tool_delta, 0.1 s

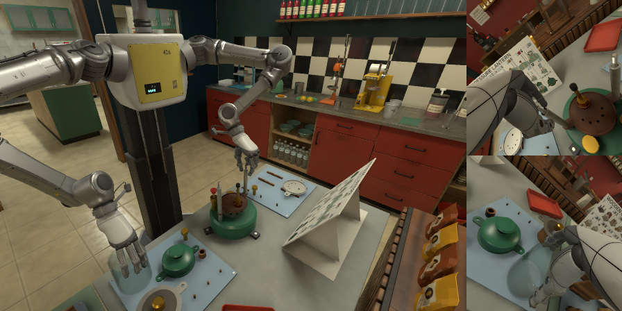R -316 588 442, -6 100 -3, 75 2 -67, 98, tips 10 -3 135, 29 109 133, 6 113 133, -23 105 130. L 48 477 740, 0 100 0, -75 0 66, 15, tips 15 -28 134, 17 -73 135, 7 -47 80, -11 -43 72. Base. Camera 700, 0 48 88, 100 0 0

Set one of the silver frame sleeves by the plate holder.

R500500499500500500499t500502500i500501500m500501500r500501500 L499500504500500500494t501496500i500505500m500500501r500500500 B500500500
